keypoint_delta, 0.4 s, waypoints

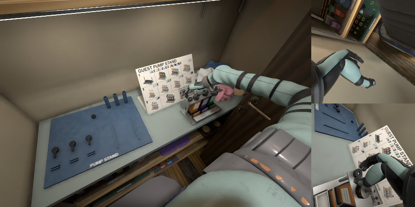R 211 496 504, 1 100 0, -89 1 46, 32, tips 13 17 104, 20 62 105, 5 62 106. L -288 872 -235, 5 85 -53, 41 -50 -76, 39, tips 13 -4 104, 12 -75 105, 6 -36 62. Base. Head -31 46. Camera 1483, 1 74 67, 100 -2 0

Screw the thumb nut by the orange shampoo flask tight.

R500500499494500545500499457t500499500i500500500m500500500 L500500500502497497498502504i500500500m500500500 B500500500
